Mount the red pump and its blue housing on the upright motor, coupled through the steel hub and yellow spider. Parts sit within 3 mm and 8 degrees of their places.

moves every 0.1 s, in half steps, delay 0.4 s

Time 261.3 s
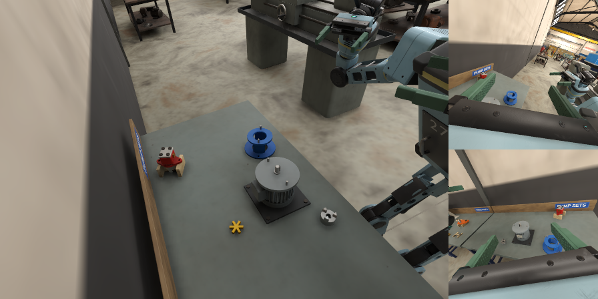C544 R577580447430530435431499573110e621637506 L578559355438507578578492562110e610607255

hold
B505500500
B518500500
B533500500
B546500499
B552500499
B550500499
B540500500
B525500500
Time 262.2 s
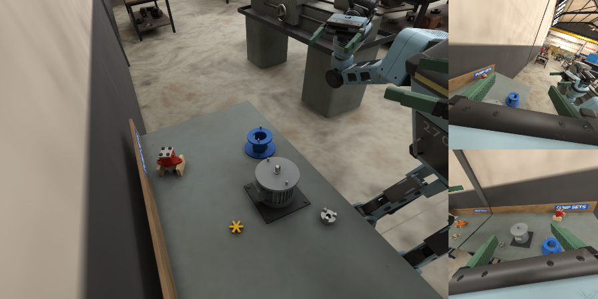C544 R568580445430529435431499573110e614637505 L570559354438507578578493562110e603607254

hold
hold
hold
hold
hold
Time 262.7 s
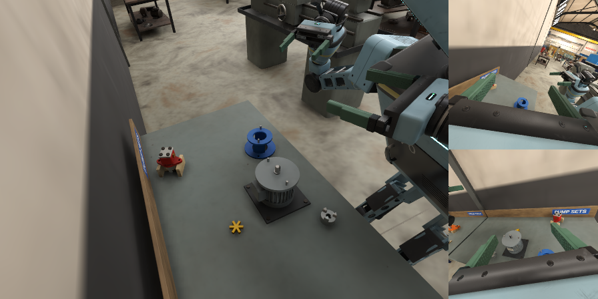C544 R546580441430530435431499573110e591637501 L547560350438507578578492562110e581607250

hold
hold
L496516504498502498462
L488536506494504496500
L478564511488506494500
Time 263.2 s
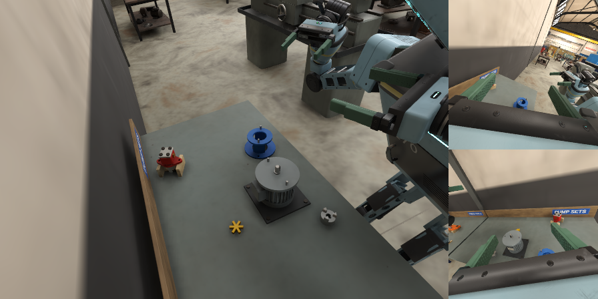C544 R547580442430530435432499573110e592637501 L549559350438507578578492562110e581607250

L474586513486508492500
L476604515484510490500
L482612511480510489500
L494616506480510489500
L506616502480510491500
